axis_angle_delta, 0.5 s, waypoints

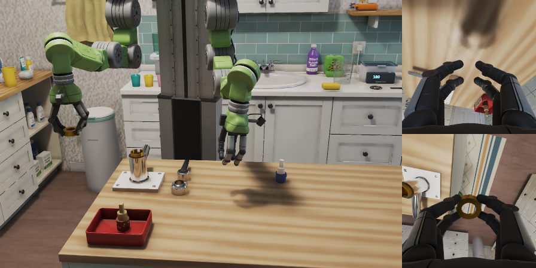R 553 -164 200, 0 0 -100, 41 -91 0, 27, tips 19 -21 146, 18 21 146, -18 23 145, -18 -24 146. L 483 331 130, 7 -14 -99, 87 50 -1, 21, tips 18 19 147, 18 -18 147, -18 -18 146, -18 18 147. Base. Camera 1562 591 633, -89 -29 -36, -30 95 -2

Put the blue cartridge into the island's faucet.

right position: 0.0 0.0 0.0; rotation: -0.52 -0.85 0.08 0.1; gripper: 1.2; thumb: -0.1 1.2 -0.4; index: 0.3 -1.8 -0.6; middle: 0.3 -2.0 -0.7; ring: 0.3 2.0 -0.7
left position: -12.9 11.0 0.1; rotation: 0.23 0.04 -0.97 35.6; thumb: 0.0 0.0 0.0; index: 0.0 0.0 -0.1; middle: 0.0 -0.1 0.0; ring: 0.0 0.0 0.0
base: 0.0 0.0 0.0
